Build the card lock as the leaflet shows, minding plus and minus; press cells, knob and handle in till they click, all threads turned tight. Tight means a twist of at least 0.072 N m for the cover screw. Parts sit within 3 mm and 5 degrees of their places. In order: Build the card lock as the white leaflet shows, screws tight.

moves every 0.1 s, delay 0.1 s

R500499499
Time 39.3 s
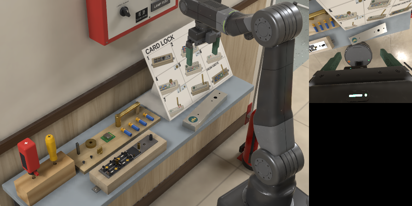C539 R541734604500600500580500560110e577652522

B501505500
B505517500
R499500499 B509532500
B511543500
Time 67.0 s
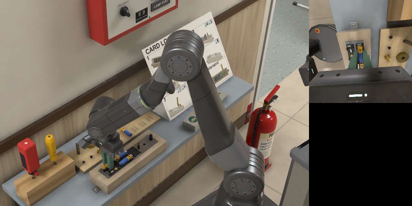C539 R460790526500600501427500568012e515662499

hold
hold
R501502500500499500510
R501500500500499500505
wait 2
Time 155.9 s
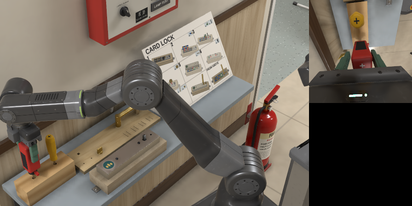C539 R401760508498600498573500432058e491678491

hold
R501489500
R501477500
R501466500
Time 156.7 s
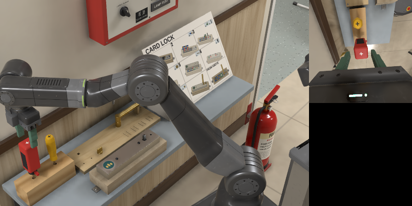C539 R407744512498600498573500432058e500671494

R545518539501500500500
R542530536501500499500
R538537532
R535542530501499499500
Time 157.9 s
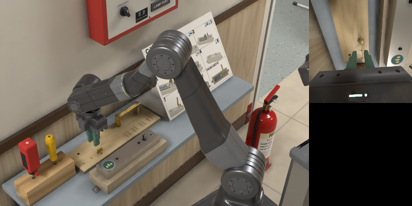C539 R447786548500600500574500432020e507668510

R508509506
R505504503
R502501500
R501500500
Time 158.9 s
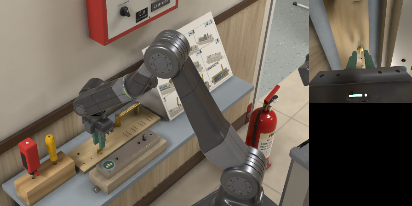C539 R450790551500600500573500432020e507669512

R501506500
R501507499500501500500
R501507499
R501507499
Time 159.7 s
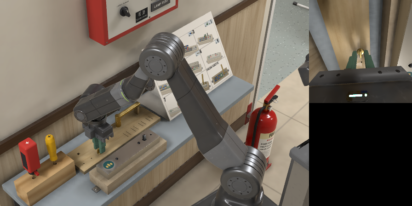C539 R450797551500600500572500431020e503672513

hold
R501499499500500501480
hold
hold
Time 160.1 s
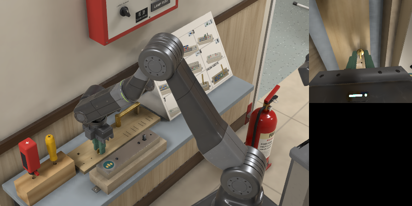C539 R450797550500600500572500431010e503672513

hold
hold
hold
R502491500
R503482500
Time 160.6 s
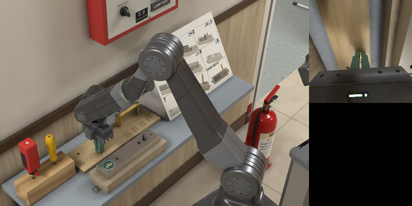C539 R450797550500600500572500431005e504671513

R511477501
R521475504
R535476506
R544477508
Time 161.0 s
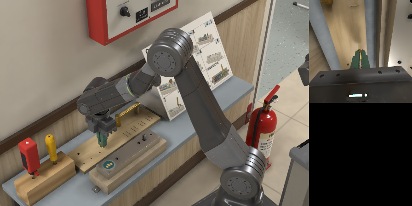C539 R456787552499600500572500431005e514664511

R547477509
R547478509500499499500
R544480508
R540483507
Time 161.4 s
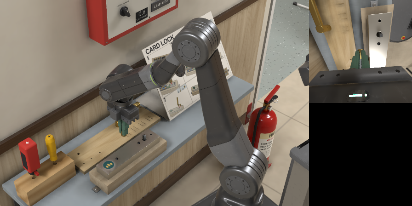C539 R477777556499600500573500432005e531657509

R536490506
R531496505
R525503504
R519509503
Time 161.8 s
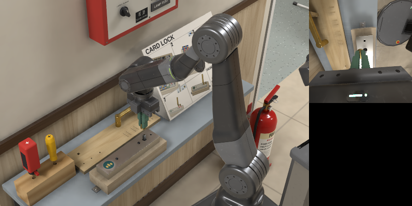C539 R492774558500600500573500432005e539654507

R511511502
R504510501
R501506500
hold
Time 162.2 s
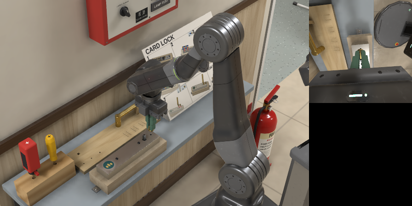C539 R495778559500600500573500432005e538655509

R501500499
hold
hold
hold
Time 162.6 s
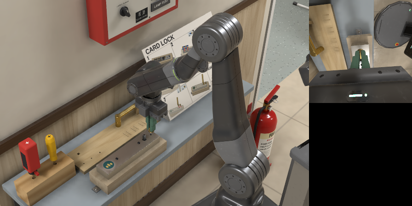C539 R496779559500600500573500432005e538655509

hold
hold
R499500500
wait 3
R501500499
R501502499500499500500
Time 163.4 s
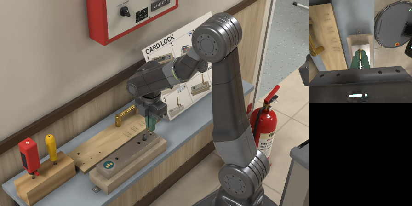C539 R495779559500600500573500432005e537655509

R501504500
R501504500
R501504500
R501504500
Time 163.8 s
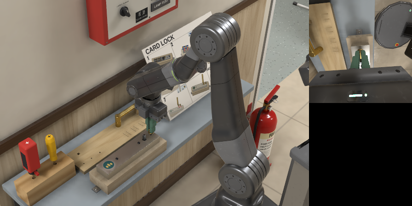C539 R495781559500600500574499432005e536655510

R501504500
R501504499
R501504499
R501505500
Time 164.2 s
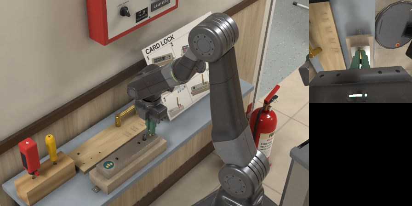C539 R495783559500600500574500432005e535656511

R501505500
R501507500
R501508500
hold
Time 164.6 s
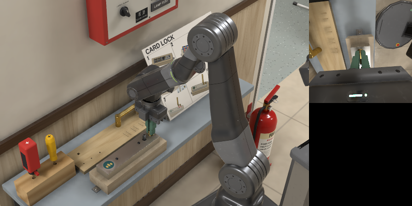C539 R495783559500600500574500432005e535656511

hold
R501503500501500500510
R501500500501500500509
hold
hold
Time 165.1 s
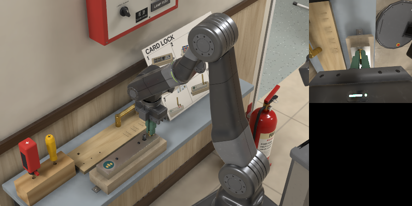C539 R495783559499600500574500432005e535656511

hold
R501499499
hold
hold
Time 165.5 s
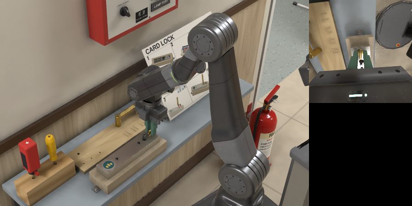C539 R495783559500600500574501432014e535656511

hold
R500491500
R499483501
R492483508
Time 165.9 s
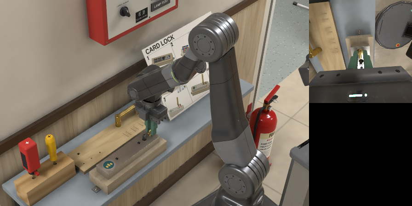C539 R495780559500600500574501432014e537655509

R482487517500500500522
R472497525
R465505531
R465509531
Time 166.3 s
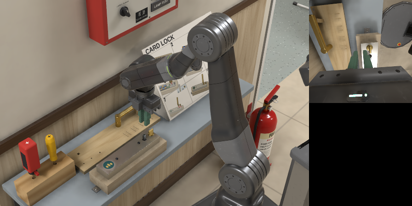C539 R486777568500600500574500432026e529659516

R468509529500500500500
R473508525
R476507521
R480505517
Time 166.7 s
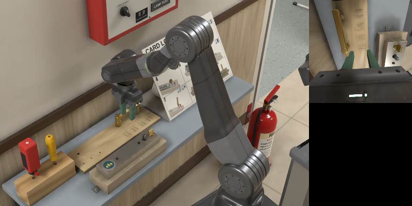C539 R472781580500600500574499432036e518667525

R484504514
R489503511
R492502508
R496501504
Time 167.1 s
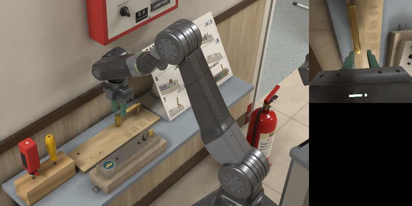C539 R465783586500600500574500432036e513671529

R499500501
R501500499
hold
hold
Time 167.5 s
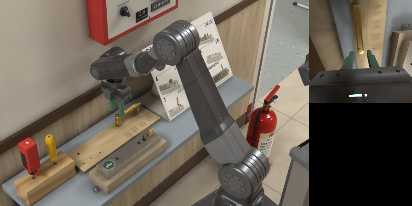C539 R464783587500600500574500432036e513671529

hold
R501506500
R501512500
R501516500
R501516499
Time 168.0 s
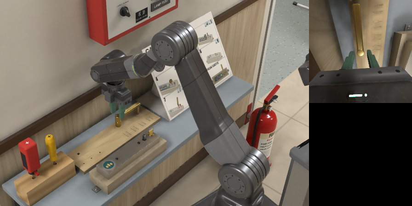C539 R464788587500600500574500432036e511673530

R501512499
R501508499
R501505500
hold
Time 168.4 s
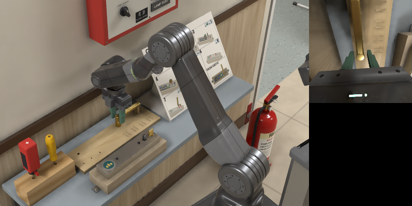C539 R464792587500600500574500432036e510675532

hold
R501498499500500500464
R501499499
hold
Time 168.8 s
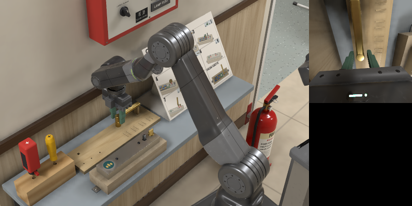C539 R464792587500600500574500432036e510675532

hold
hold
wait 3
R501491500
R502482499500498500500
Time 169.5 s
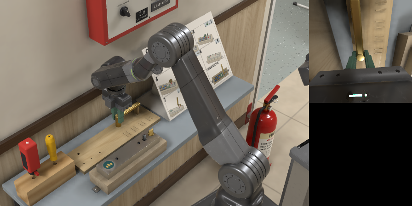C539 R464791587500600500574500432021e510674531

R506476493500488500500
R511474485500477500500
R517477478500469500500
R521482473500464500500
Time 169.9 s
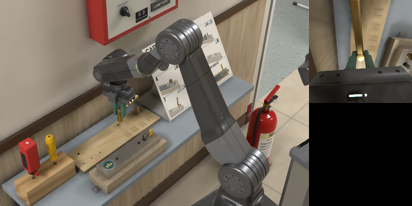C539 R469781581500600500591500459021e518667525

R522485470500462500500
R523485470500462499500
R523485470500463499500
R523485471500464500500
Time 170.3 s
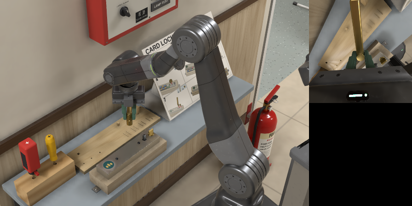C539 R478775568500600500599500516021e528659514

R521486473500466500500
R519489475500469499500
R516493479500474499500
R513496483499479500500
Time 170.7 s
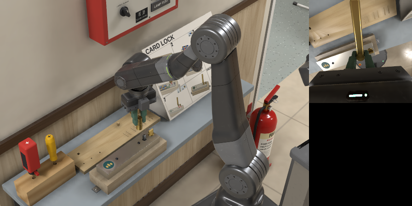C539 R487770557500600501580499560021e538654506

R510500487499484500500
R507503492500489500500
R503502497
R501501499500499500500
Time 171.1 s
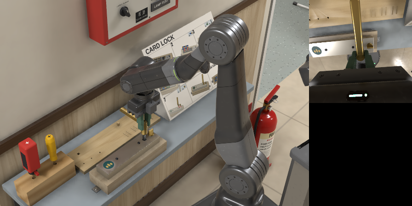C539 R490771553500600500568500573021e541653504

hold
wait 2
R501500500
R500502500
R500504500
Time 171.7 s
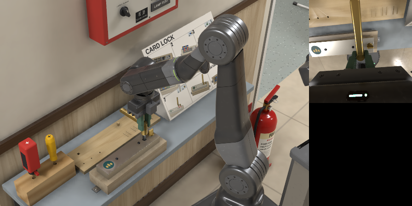C539 R490771553500600500568500573021e540653504

R501504500500499501500
R501504500
R500504500
R500504499
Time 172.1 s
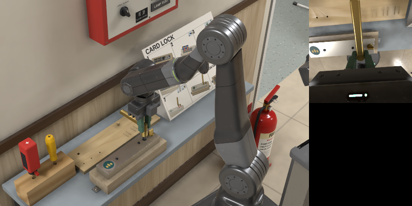C539 R490774553500600500568500574021e539654505

R501504499
R501504500
R500505500
R500505500
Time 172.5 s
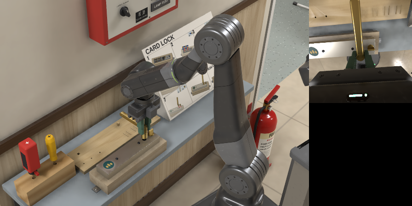C539 R490776553500600500568500574021e538654506

R501504500
R501504500
R501504500
R501505499
